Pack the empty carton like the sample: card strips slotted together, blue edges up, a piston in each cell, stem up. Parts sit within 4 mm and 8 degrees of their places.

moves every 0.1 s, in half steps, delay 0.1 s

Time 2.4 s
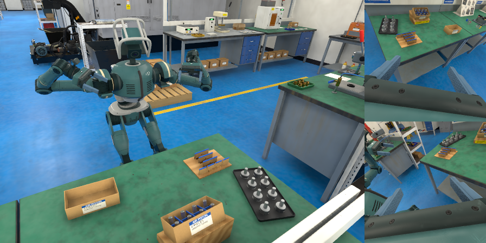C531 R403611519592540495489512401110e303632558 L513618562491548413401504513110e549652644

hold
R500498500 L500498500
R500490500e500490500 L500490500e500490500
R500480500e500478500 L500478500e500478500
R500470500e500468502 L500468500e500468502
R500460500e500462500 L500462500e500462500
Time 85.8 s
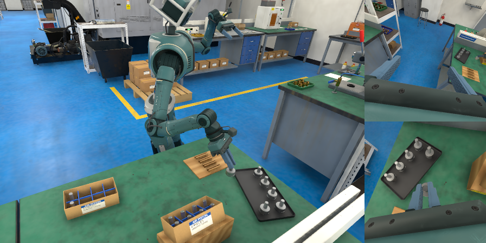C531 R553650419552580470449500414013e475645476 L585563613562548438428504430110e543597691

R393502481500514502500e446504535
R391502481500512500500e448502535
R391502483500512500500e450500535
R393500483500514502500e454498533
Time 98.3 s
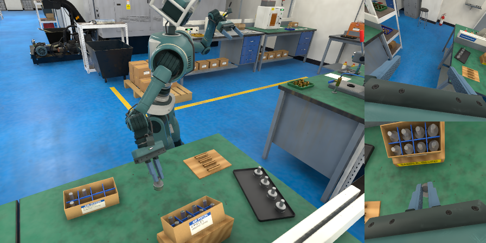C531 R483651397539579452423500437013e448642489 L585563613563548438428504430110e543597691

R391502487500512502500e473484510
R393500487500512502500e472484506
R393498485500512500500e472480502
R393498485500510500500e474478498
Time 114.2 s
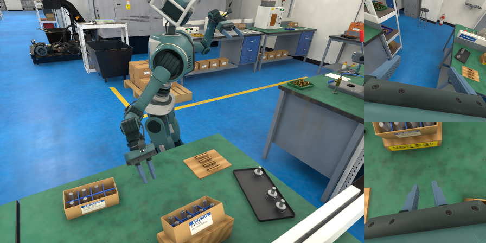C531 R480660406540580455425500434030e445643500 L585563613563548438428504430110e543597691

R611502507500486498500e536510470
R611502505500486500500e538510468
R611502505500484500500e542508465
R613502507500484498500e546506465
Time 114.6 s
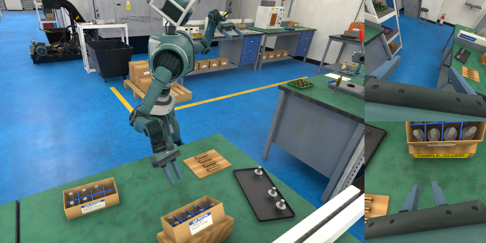C531 R505661407544580459432500426030e453646493 L585563613563548438428504430110e543597691

R613502507500486498500e548504463
R611502507500486500500e550502461
R611502507500486500500e554500461
R611502507500486498500e558498462
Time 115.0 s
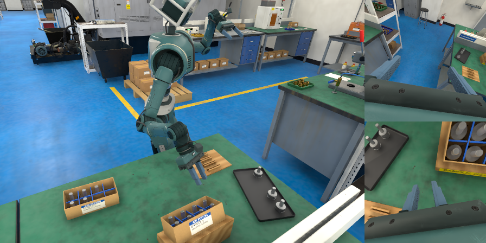C531 R530661408549580465441500419030e463647485 L585563613563548438428504430110e543597691

R611502505500486498500e560494464
R611502507500486498500e564490464
R611502507500484500500e568488468
R611502507500484500500e572486469
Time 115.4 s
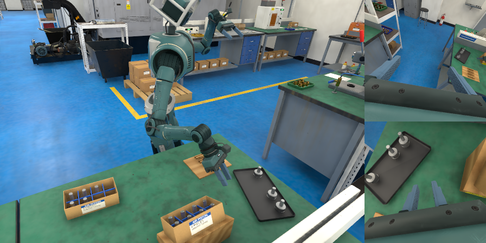C531 R554662409552580470450500413030e477645477 L585563613563548438428504430110e543596691

R611500507498486498500e574482471
R611502507500486498500e577480477
R605502505500486498500e577476481
R595500506500488498500e567474482
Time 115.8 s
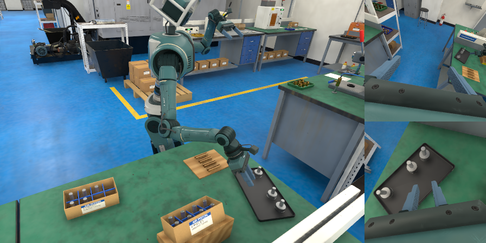C531 R579662411555580476460500408030e493642470 L585563613563548438428504430110e543596691

R574500505500490500500e545472479
R550500503500492500500e527476482
R526500502500496498500e514488493
R510502501
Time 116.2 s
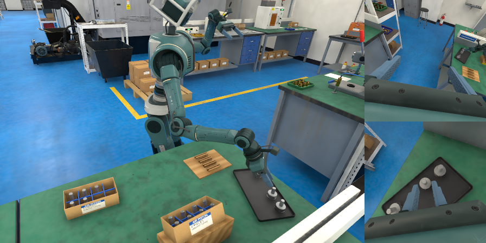C531 R595662411557580480467500405030e505635466 L585563613563548438428504430110e543597691

R502502502
hold
hold
R510514497
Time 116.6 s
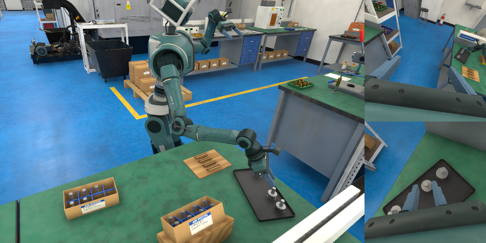C531 R597663412558579480468500405030e505635466 L585563613563548438428504430110e543596691

R520528495
R520534495
R514530495
R506520498
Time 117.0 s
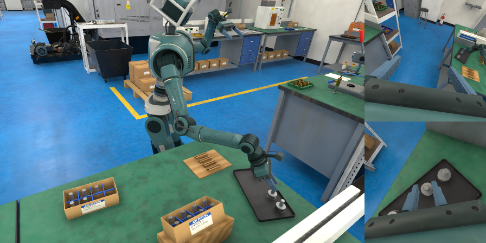C531 R600668411558579481468500405030e508635466 L585563613563548438428504430110e543596691

R500512500
R500506500
hold
hold
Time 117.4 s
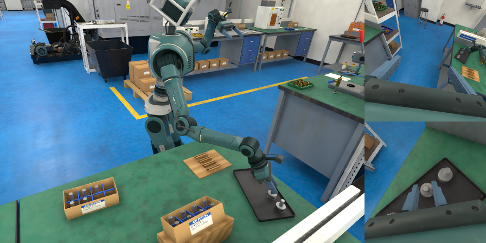C531 R601671411558579481468500405030e509635467 L585563613563548438428504430110e543596691

R500500500500500500470
hold
hold
hold
hold
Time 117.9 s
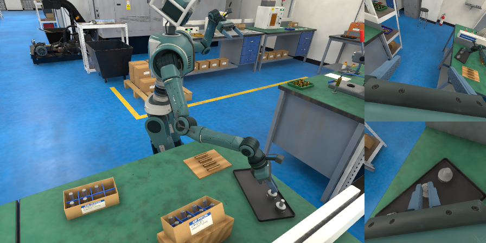C531 R601671411558579481468500405013e509635467 L585563613563548438428504430110e543596691

hold
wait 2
R500482500
R496462500
R486434497500506500500
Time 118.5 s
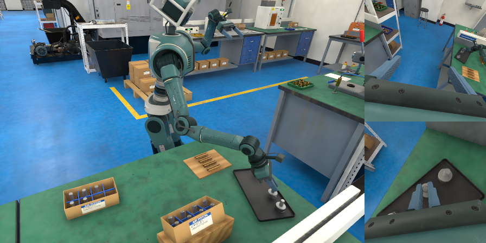C531 R601668411558579481468500405013e509634467 L585563613563548438428504430110e543597691

R468418494500514500500e468488474
R439426492500516500500e444492473
R415450491500516500500e429504486
R399474490502516500500e422516501
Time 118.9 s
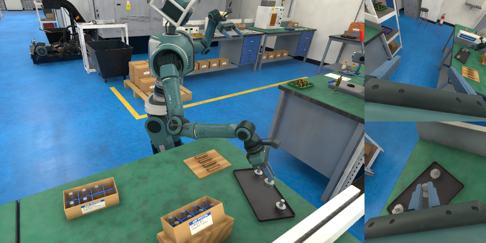C531 R591653409555579475459500409013e502633462 L585563613562548438428504430110e543596691

R393490489502514500500e420520509
R391498487500514500500e421520517
R389500487500514502500e425518525
R389502489500514502500e430518528
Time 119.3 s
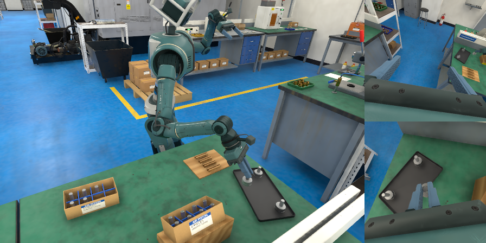C531 R567650407553579469449500414013e484637464 L585563613562548438428504430110e543597691

R389502487500514500500e434516532
R389502487500514500500e436514536
R389502487500514502500e440510536
R389502489500514502500e444508538
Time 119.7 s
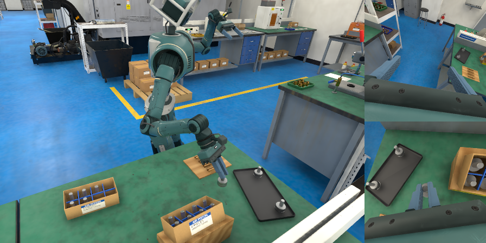C531 R543650405549579463440500420013e469640471 L585563613562548438428504430110e543596691

R389502489500512500500e448506539
R389502487500514500500e452504537
R389502487500514500500e454502535
R389500489500514502500e458498535
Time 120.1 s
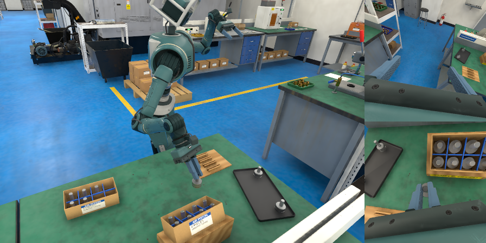C531 R519650402545579459432500426013e458642479 L585563613563548438428504430110e543597691

R389500489500514502500e462496532
R391500489500514500500
R391502489500514500500
R391500487500514500500
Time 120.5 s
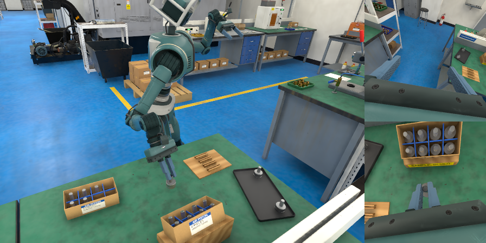C531 R495650400541579454425500434013e449641487 L585563613563548438428504430110e543597691

R391500487500514502500e471490520
R391500489500512502500e475490518
R391500489500512500500e475486516
R389500489500514500500e475484514
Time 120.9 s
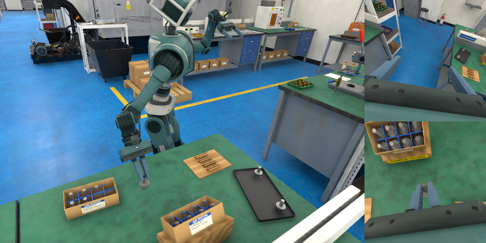C531 R470650397536579451419500441013e442639492 L585563613562548438428504430110e543597691

R389500491500514502500e475482510
R391500491500514502500e474480506
R393500489500514500500e476480502
R403504490500512500500e480482499
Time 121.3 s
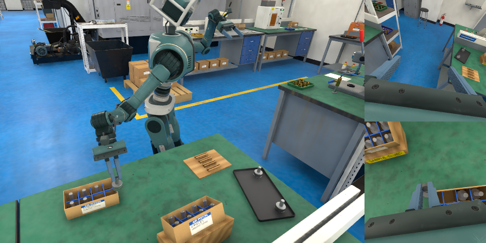C531 R446651395531579448414500450013e436635494 L585563613563548438428504430110e543596691

R419510491500510502500e486486499
R448516495500508502500
R474520498
hold
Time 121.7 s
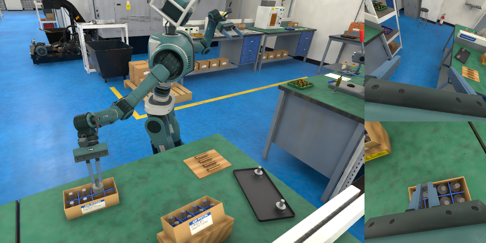C531 R431653394527580446410500456013e433631494 L585563613563548438428504430110e543597691

hold
hold
hold
R500518502
R500534502
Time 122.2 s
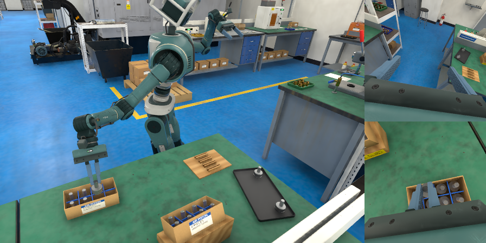C531 R431654394527580446410500456013e433632494 L585563613563548438428504430110e543597691

R502534498
R502530496
R502532498
R500534500
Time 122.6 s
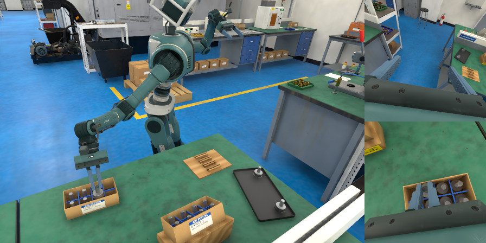C531 R431662393527580446410500456013e435633495 L585563613563548438428504430110e543597691

R498536502e514514503
R500536502
R500526500
R500512500
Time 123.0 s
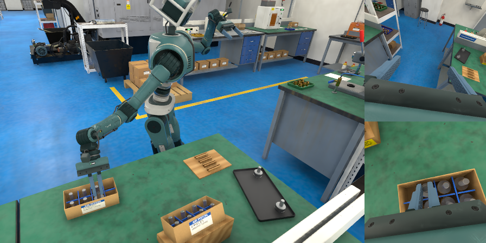C531 R431670393527580446410500456013e437636495 L585563613563548438428504430110e543597691

hold
hold
R500500500
hold
R500500500500500500514
R500500500500500500505
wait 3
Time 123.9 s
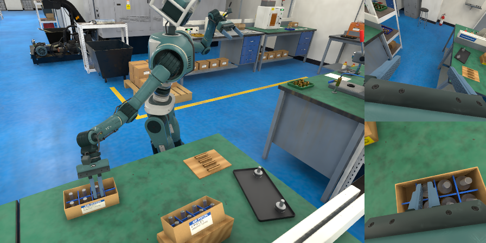C531 R431671393527580446410500456013e438636495 L585563613563548438428504430110e543597691

hold
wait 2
R500498500
R500480500
R506458502500498500512
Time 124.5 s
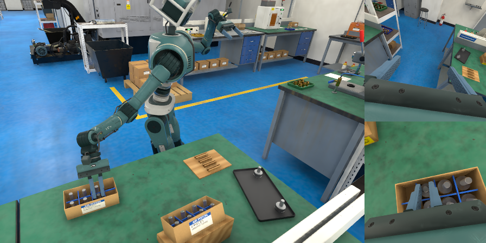C531 R431671393527580446410500456018e438636495 L585563613563548438428504430110e543597691

R535448510500492500500
R565452520500486500500e503506512
R590472528500484500500e515518517
R602492532500484500500e521524521
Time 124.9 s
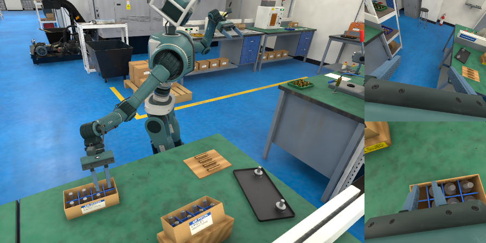C531 R438661396530580447413500451030e436636497 L585563613563548438428504430110e543596691

R606502531500486500500e523526521
R608502531502486500500e525524514
R608502533502486498500e525522512
R606502531500484498500e525520510
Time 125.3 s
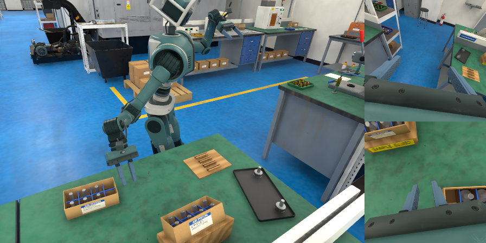C531 R461660403534580451419499442030e441641501 L585563613563548438428504430110e543596691

R604504531500484500500e526518506
R606502533502486500500e528518502
R606502533502486500500e528516498
R604502531500484500500e530516494
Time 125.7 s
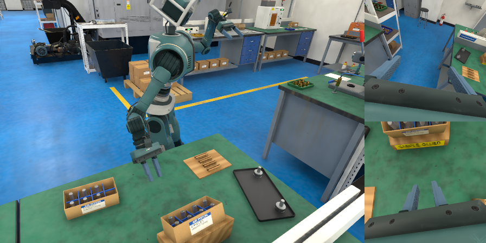C531 R485661410540580455426499433030e447645502 L585563613563548438428504430110e543596691

R606502531500484500500
R606502533502486500500
R604502533502486498500
R604502533500486498500e541514485
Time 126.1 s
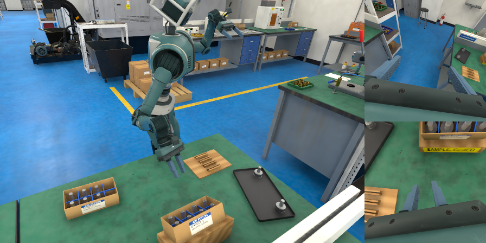C531 R508661417544581461434499425030e454648500 L585563613563548438428504430110e543596691

R606500531500486500500e547514481
R606500531500484500500e549510479
R604502533500484500500
R604502533502486500500
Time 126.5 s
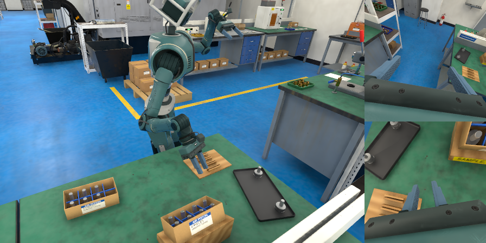C531 R532662424548581466443499418030e464651496 L585563613562548438428504430110e543596691

R604502533502486500500
R604502533500486500500e561504480
R604502533500486498500e552498471
R604500533500484498500e541486455
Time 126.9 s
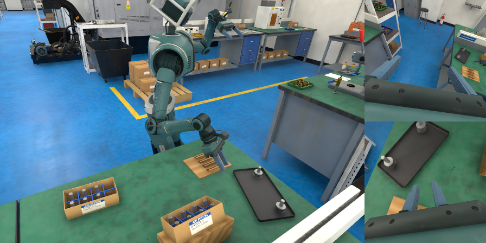C531 R552662430550581471451499413030e476652491 L585563613563548438428504430110e543596691

R604502533502484500500e539478445
R602502534502486500500e549478453
R592502530500488500500e546478459
R578502527500488498500e542480467
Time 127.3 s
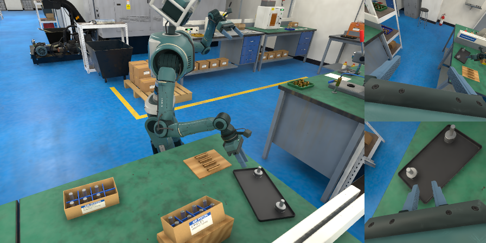C531 R578663438553582478462500408030e486648481 L585563613563548438428504430110e543596691

R555502519502492498500e535488482
R535500512502494500500e521490485
R516500507e507492488
R504500502
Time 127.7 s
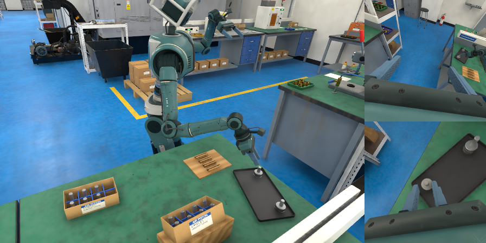C531 R591663443555582481468500405030e494645475 L585563613563548438428504430110e543597691

hold
hold
R505514492
R513528487
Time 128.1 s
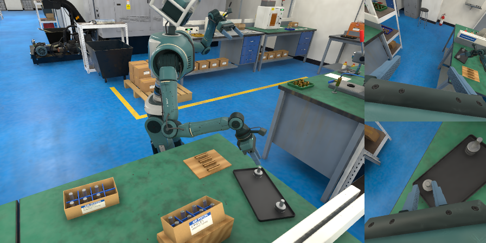C531 R592663443555582482468500405030e494644474 L585563613563548438428504430110e543597691

R515534489
R514530493
R508522497
R502512500
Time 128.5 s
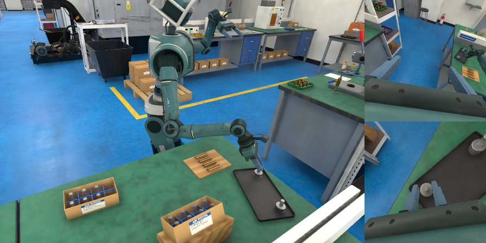C531 R595670440555582482468500405030e496645475 L585563613563548438428504430110e543597691

hold
R498502500
R500502500500500500470
hold
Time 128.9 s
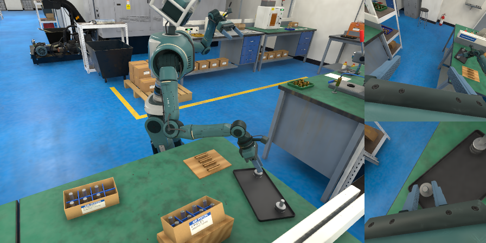C531 R595671440555582482468500405030e496645475 L585563613563548438428504430110e543597691

hold
hold
hold
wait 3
R498482500
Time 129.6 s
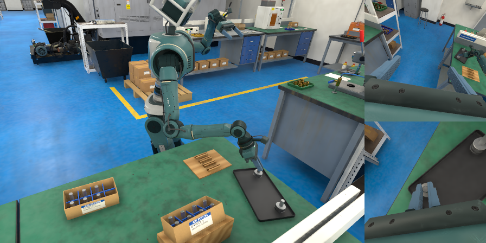C531 R595671440555582482468500405013e496645475 L585563613563548438428504430110e543597691

R496460500500502500500
R486434497500508498500e490478469
R469418492500514500500
R439428486500516500500
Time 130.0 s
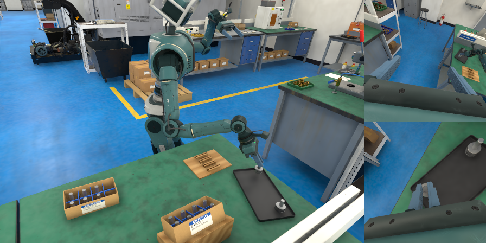C531 R594663440555581480465500406013e495643472 L585563613562548438428504430110e543596691

R413450479500516500500
R396474476500516500500
R392490477500516500500e421510519
R390498477500516502500e422512531
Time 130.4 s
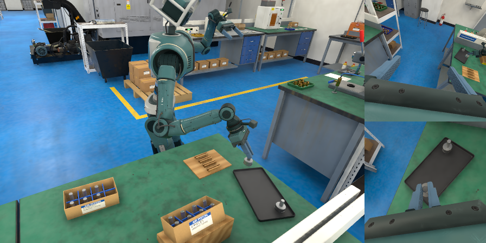C531 R579651437552581474456500410013e483641469 L585563613562548438428504430110e543596691

R390500475500516502500e422508535
R388502475500514502500e422506539
R388504475500514500500
R388502475500516500500
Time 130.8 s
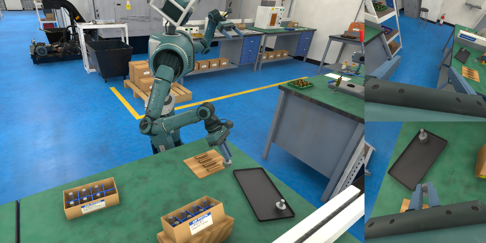C531 R552651431548581468445500417013e466643477 L585563613562548438428504430110e543597691

R388500477500516502500
R388502477500514502500
R388502475500514500500
R390500475500514500500
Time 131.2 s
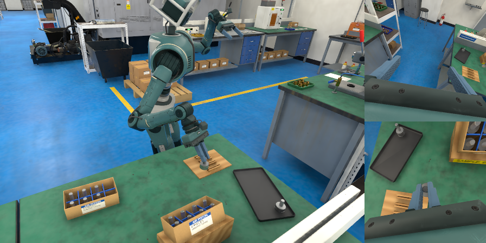C531 R528651427545581463436500423013e451642488 L585563613562548438428504430110e543596691

R390500477500514502500
R390502477500516502500e463490548
R390502477500516500500e469490546
R390500477500514500500e470486540
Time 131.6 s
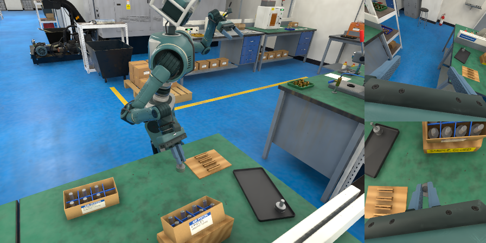C531 R503651421540581458428500431013e440640498 L585563613562548438428504430110e543596691

R388500477498514502500e476488534
R388500477500516502500e486494529
R390500477500516502500e487492521
R390500477500514502500e481486517
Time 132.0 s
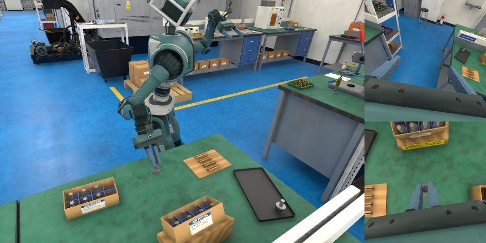C531 R479651417536581454420500439013e435637506 L585563613563548438428504430110e543596691

R390502479500514500500
R390500479500514500500
R392500477500514502500
R403504480500514502500
